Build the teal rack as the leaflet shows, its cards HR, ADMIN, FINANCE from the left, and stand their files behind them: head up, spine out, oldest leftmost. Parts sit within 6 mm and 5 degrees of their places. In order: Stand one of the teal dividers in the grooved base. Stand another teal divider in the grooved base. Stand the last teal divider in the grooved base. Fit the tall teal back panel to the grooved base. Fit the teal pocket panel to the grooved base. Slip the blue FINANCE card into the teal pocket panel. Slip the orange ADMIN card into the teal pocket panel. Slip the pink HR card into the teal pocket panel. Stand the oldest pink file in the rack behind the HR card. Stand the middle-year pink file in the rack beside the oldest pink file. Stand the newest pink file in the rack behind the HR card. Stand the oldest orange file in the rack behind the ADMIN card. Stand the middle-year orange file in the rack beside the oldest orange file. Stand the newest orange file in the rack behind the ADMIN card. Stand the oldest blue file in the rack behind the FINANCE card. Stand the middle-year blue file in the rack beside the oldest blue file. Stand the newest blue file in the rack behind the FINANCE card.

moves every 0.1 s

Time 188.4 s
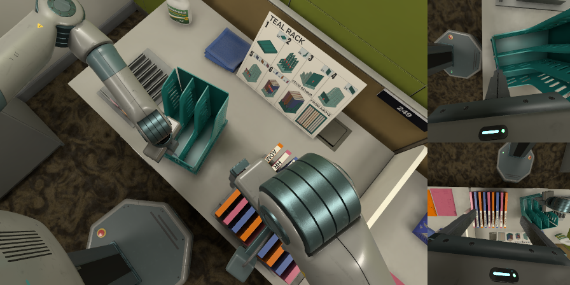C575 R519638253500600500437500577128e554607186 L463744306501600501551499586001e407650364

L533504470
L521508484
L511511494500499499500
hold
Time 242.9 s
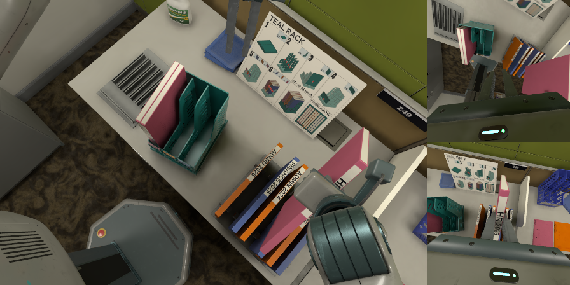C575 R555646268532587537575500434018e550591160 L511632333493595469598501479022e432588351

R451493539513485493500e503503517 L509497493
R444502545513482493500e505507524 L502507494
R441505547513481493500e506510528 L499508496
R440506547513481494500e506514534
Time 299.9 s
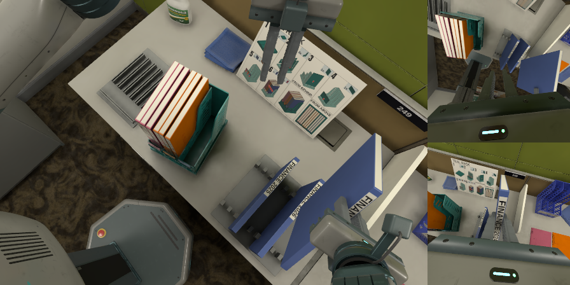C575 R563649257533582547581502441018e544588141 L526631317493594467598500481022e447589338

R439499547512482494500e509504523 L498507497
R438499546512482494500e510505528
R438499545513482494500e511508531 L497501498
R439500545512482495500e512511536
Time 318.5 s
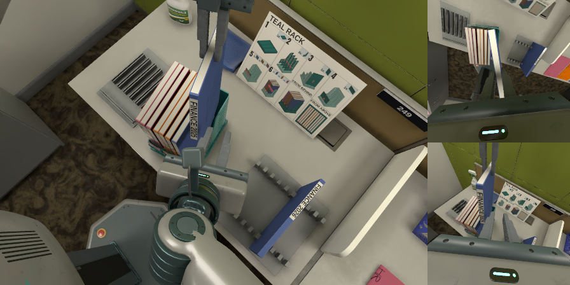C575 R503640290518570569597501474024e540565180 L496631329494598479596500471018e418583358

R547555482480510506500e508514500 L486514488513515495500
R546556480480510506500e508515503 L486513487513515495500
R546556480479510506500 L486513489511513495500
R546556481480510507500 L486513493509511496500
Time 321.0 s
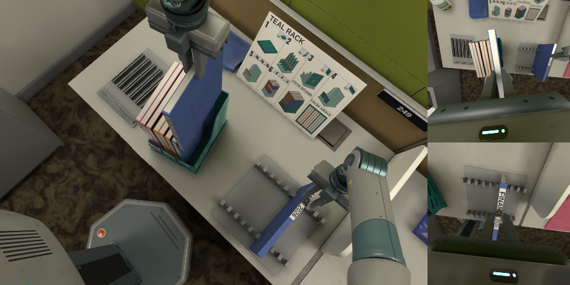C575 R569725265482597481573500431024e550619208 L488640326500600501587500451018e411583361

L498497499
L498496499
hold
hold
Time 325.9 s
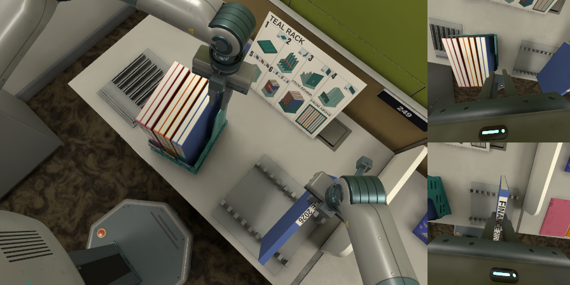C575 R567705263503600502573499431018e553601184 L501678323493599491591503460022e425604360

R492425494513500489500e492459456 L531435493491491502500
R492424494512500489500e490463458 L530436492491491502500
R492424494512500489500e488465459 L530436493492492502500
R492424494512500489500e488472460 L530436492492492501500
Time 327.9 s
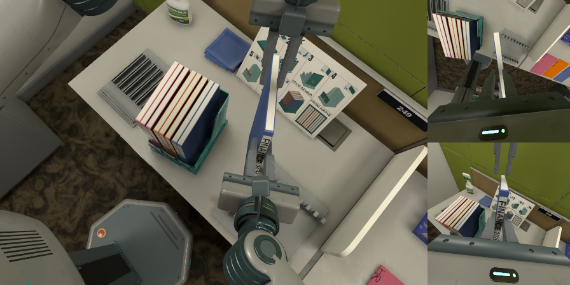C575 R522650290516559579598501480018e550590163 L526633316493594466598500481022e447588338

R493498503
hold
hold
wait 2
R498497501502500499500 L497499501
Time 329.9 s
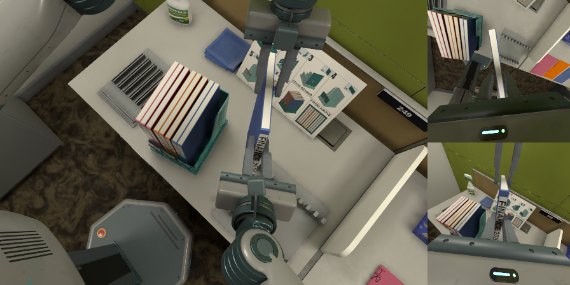C575 R522650290515558580598500482018e551591164 L525639314494594466598499482030e445592342

hold
L498499500500500500470
hold
hold
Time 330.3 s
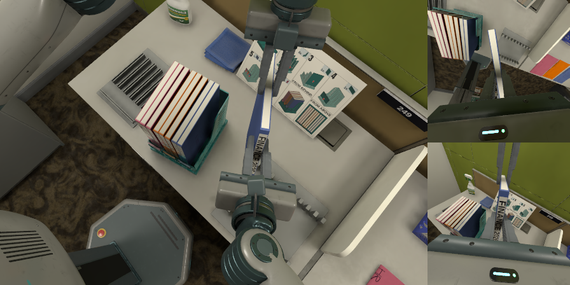C575 R521650291515558580598500482018e551591164 L525639314494594466598500482017e445592341

hold
hold
L497499500
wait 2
R498498500500501500540
R498498500500501500540
R498499500500500500540
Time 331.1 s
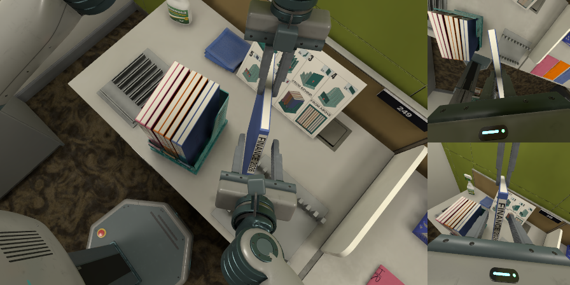C575 R522649291515558580598500481058e550591164 L525640314494594467598500482018e445592342

R498500500501500500540
R498500500501500500540
R498499500500500500537
hold
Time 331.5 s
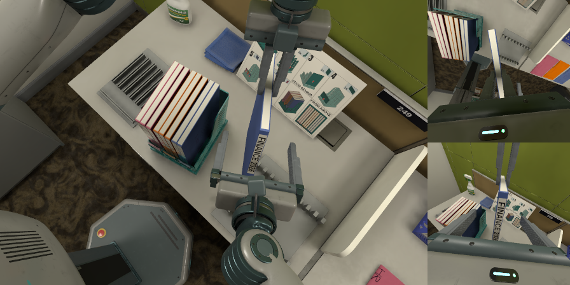C575 R522650291515557581598500481128e551591164 L525640314494594467598500482018e445592341

hold
R497499500
hold
R497497496
R496493490
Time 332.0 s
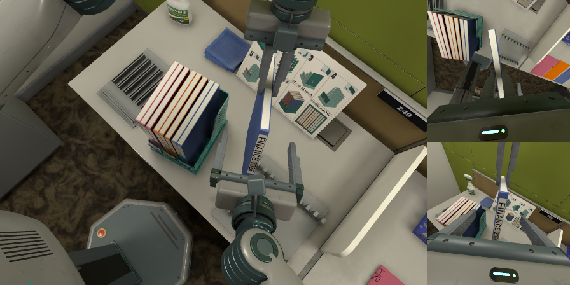C575 R521650290515558580598500482128e551591164 L525640314494594467598500482018e445592341

R495485478
R493476465e489485462
R496476451497502502500 L494497500500501500500
R504484442492505504500 L489497501501502500500
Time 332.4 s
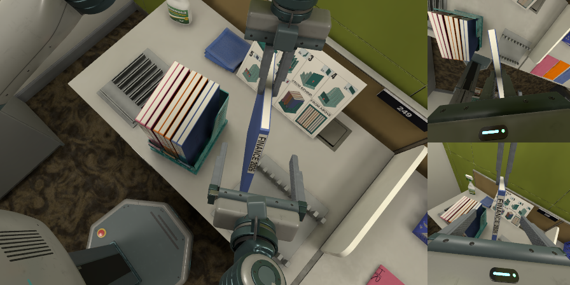C575 R521645283515557580598500481128e547587152 L525640314494594467598500482018e445591342

R513496437487508507500e478488445 L480497504504505499500
R520506437484511508500e480494450 L469497507508509498500
R524512438482512509500e482500455 L459496510511512497500
R525515438481512510500e484506460 L452495512513514496500
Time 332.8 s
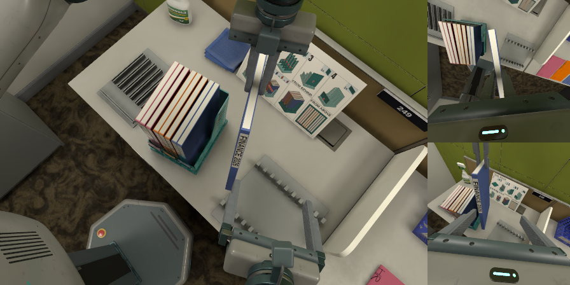C575 R527644260518571568595505470128e540585134 L517640316494597477596500473018e438589347

R525516437481512510500e485510464 L450495513513514496500
R525516436480512510500e488513468 L449495512513515495500
R525514438481511510500e489512474 L452495512511514496500
R523513443482511509500e492511480 L456496511509512496500
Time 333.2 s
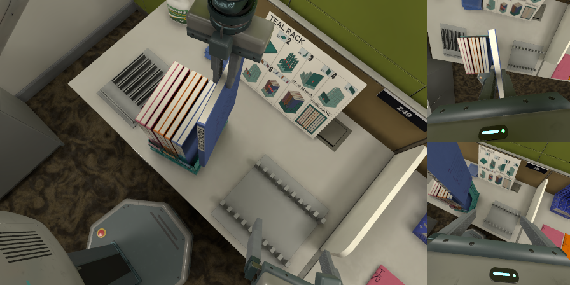C575 R536649239517585550590508456128e535590121 L501639320498600495590500457018e424584355

R518510454486509507500e494509487 L465499511506508497500
R512508467489507505500e497505493 L474501509
R507504479493504503500e498501497 L484502506501502500500
hold
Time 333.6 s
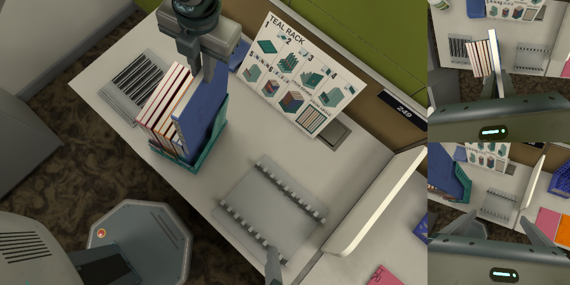C575 R541652226514592537585508448128e533593116 L492639323500600500587500451018e415584359

L496499501
hold
hold
R498499500
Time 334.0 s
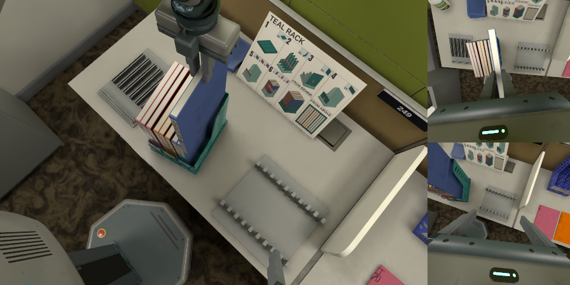C575 R542653225514592536585507448128e533593116 L491640324500600500587500451018e415584360

L497499500500500499500
L498506501
L499516501e501507502
L500533501
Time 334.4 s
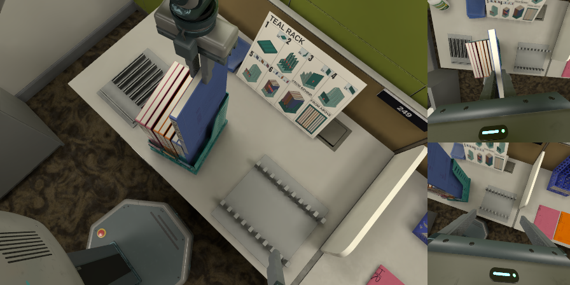C575 R542653225514592536585507448128e533593116 L491641324501600500587500451018e414585360

L500548501
L500560501
L500565501500500501500
L500567501e510536504
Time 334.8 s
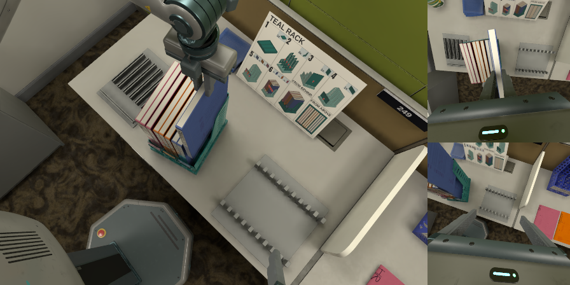C575 R542653225514592536585507448128e533593116 L492661324501600501587499451018e416594363

L500568500500500502500e512537502
L501568499e513535500
L501567498501500502500e515536498
L501562498501500502500
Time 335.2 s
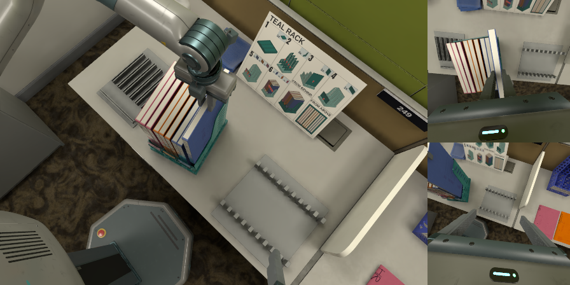C575 R542653225514592536585507448128e533593116 L493684324500600501587501451018e419606363

L500555498
L497561497
L495571499
L502500503499500500500
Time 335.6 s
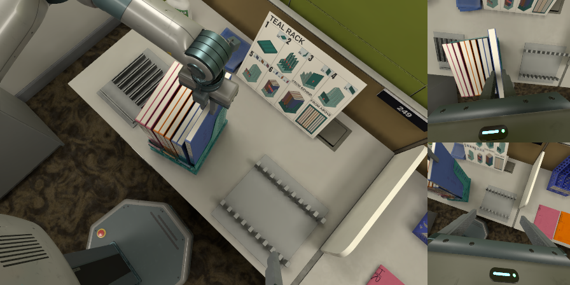C575 R541652224514592536585507448128e533592116 L495687324499600503587502451018e421608362

hold
hold
hold
hold
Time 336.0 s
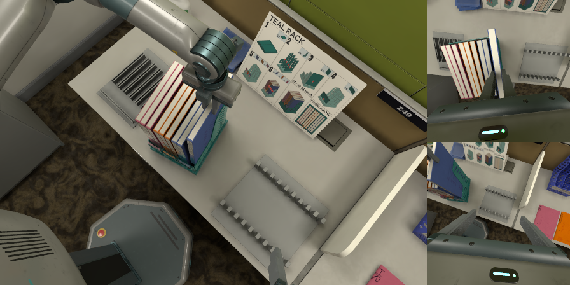C575 R542653226514593535585507448128e533593116 L496689325498600502587503451018e422609362

L496493497
L496495497
R499499501 L495497498
L495497498499500499500
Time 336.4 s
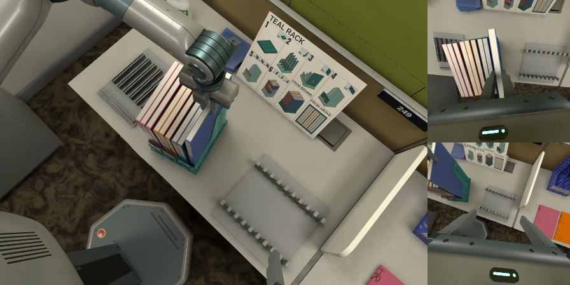C575 R542652225514592536585507448128e533593116 L494687324499600503587502451018e421608362

L494497497
L494497497
hold
hold
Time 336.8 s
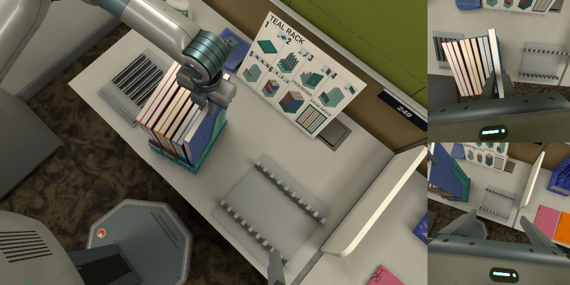C575 R542653225514592535585507448128e533593116 L493687323499600502587502450018e420608363

hold
L498498500
hold
hold
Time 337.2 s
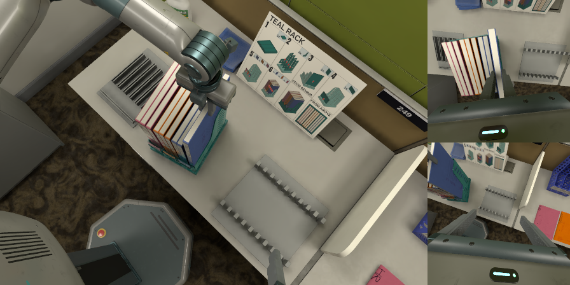C575 R542653225514592536585507448128e533593116 L493687323499600502587502451018e420608363

L497497501
L497496501
L497496502501500500500
L497497502
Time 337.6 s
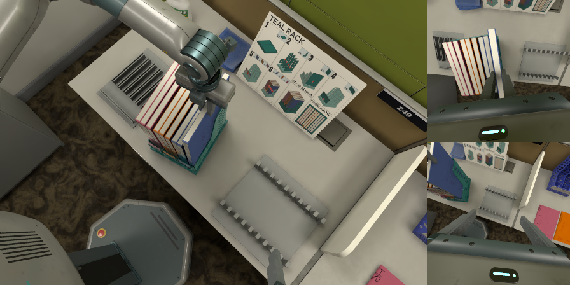C575 R542653225514592536585507448128e533593116 L493687324499600502587502451018e419608363

L497501502
L498505501
L498511500
L499516500
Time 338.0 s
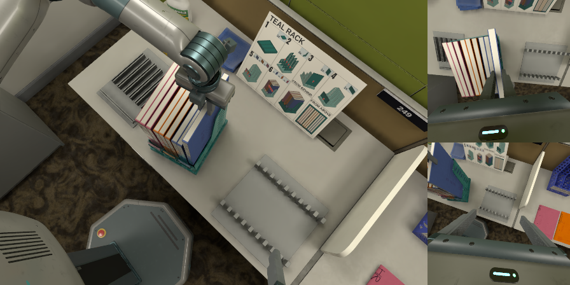C575 R542653225514592536585507448128e533593116 L493689324499600503587502451018e419609363

L499517499
L499514499
L499508499
L499503500
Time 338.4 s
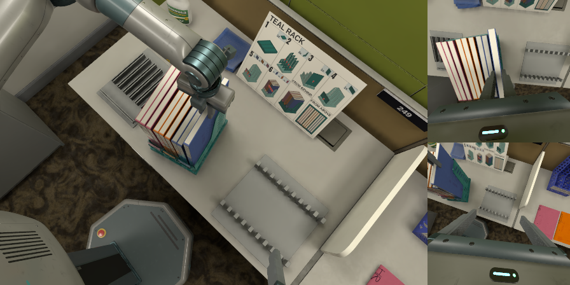C575 R542653225514592535585507448128e533593116 L493694324499600503587502451018e420612363

hold
hold
hold
L499503499
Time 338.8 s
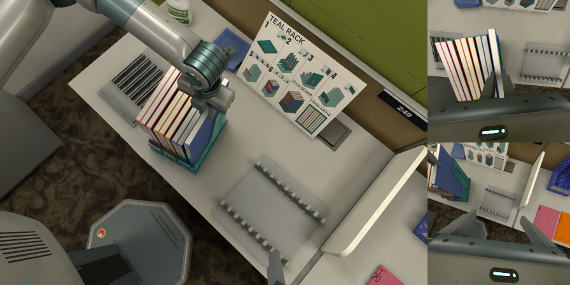C575 R542653225514592536585507448128e533593116 L493695324499600503587502451018e420613363

L500509498501501500500
L500516498
L500520498
L499523499500500501500
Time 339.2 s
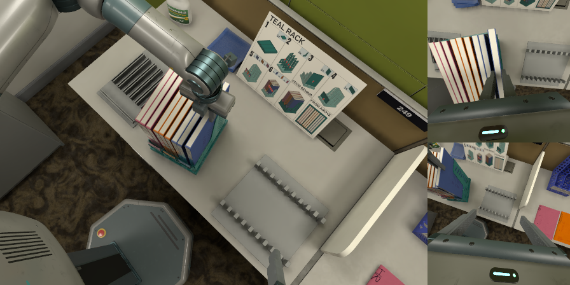C575 R542653225514592536585507448128e533593116 L494701323499600504587503450018e422616363

L498523500e505513498
L497520500e502510499
L497515501500500499500
hold
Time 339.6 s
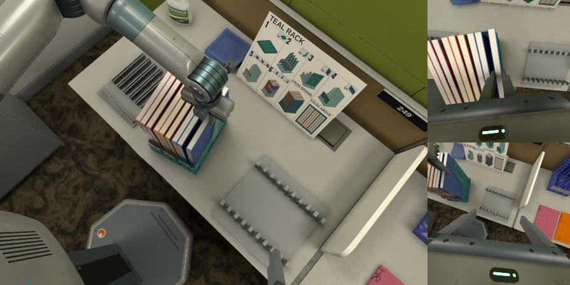C575 R542653225514592536585507448128e533592116 L493708323499600504587503450018e422619362

L497502500
hold
L498499500
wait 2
L498500500500500500514
L498500500500500500504
hold
